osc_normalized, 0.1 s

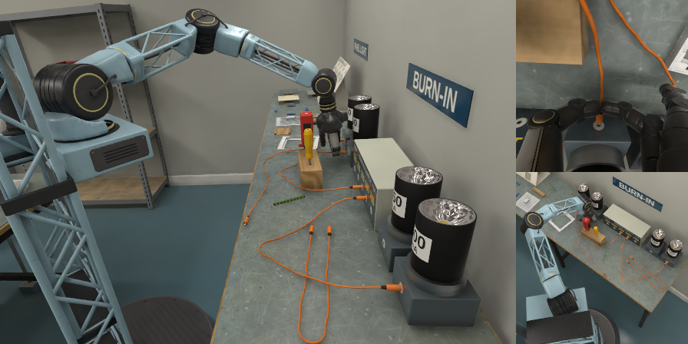R 843 -215 42, 14 -6 -99, 70 71 6, 0, tips 0 -13 158, 30 102 173, 0 8 161, -30 102 172. Base. Camera -148 -926 547, 58 69 -43, 74 -67 -8

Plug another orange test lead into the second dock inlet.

[0.005, -0.006, 0.001, 0.000, 0.000, 0.000, 0.99, 0.000, 0.000, 0.000, 0.000, 0.000, 0.000, 0.000, 0.000, 0.000, 0.000, 0.000, 0.000, 0.000, 0.000, 0.000]
